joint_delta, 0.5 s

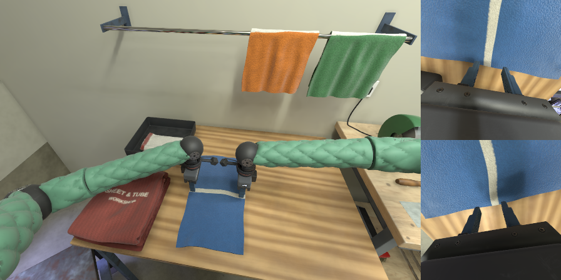R joints 73 44 -100 118 68 -77 -4, 610 -129 849, 0 0 -100, 99 -14 0, 46. L joints 50 35 -70 113 57 -97 -29, 640 69 849, 0 0 -100, -99 15 0, 50. Torso joints 766. Base. Head 0 41. Camera 148 -1 1532, 75 0 -66, 0 -100 0

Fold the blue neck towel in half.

R465494488474463526495500 L472503484479469537489494 B500500500 E501500
